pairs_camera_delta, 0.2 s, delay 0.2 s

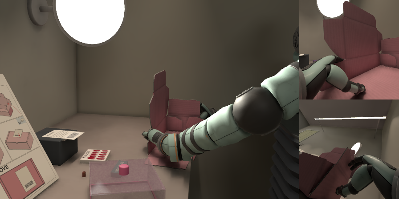R 161 67 1191, -78 40 -49, -34 -92 -20, 62, tips 13 3 104, 18 80 105, 3 75 105. L 32 146 999, 12 42 90, 80 49 -33, 63, tips 21 -4 105, 18 -81 105, 3 -78 105. Base. Camera 1120, 3 -98 -17

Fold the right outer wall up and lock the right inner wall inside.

R: position x=-17 y=+1 z=-10 rotation rx=+15.1 ry=-4.1 rz=+0.5 grip=-5 thumb thumb_x=-1 thumb_y=+2 thumb_z=+0 index index_x=+0 index_y=-5 index_z=+0 middle middle_x=+0 middle_y=-2 middle_z=+0 | L: position x=+2 y=+7 z=+3 rotation rx=+0.2 ry=+0.2 rz=+0.0 grip=+4 thumb thumb_x=-9 thumb_y=+4 thumb_z=+0 index index_x=+0 index_y=+1 index_z=+0 middle middle_x=+0 middle_y=+0 middle_z=+0 | base forward=+0 left=+0 turn_left=+0.0
